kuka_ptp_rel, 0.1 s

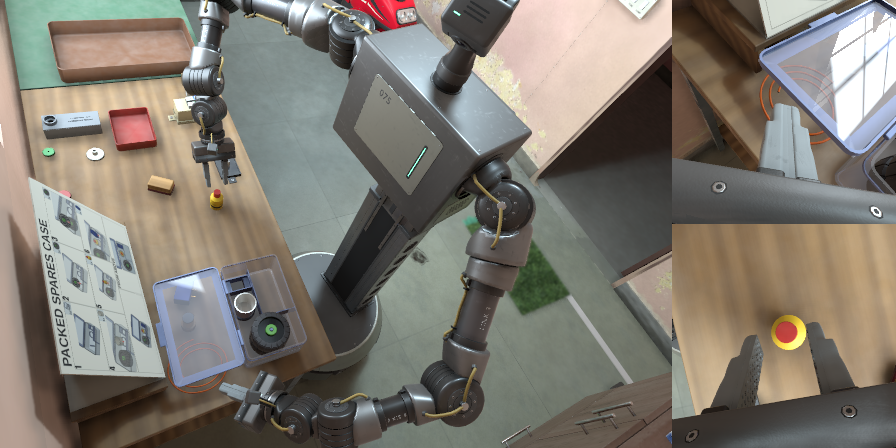R joints 72 69 -120 116 -27 -6 -134, 357 -330 111, 10 46 -88, 97 -22 0, 38. L joints 38 38 -51 75 -41 5 -143, 611 201 124, 41 -71 -57, -87 -49 0, 0. Torso joints 874. Base. Camera 761 367 1169, -49 -32 -81, -78 57 26

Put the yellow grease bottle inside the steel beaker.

R: PTP_REL {A1 -1.25, A2 -1.01, A3 0.00, A4 -1.23, A5 1.12, A6 -0.05, A7 -0.39}
L: GRIP(0.5)
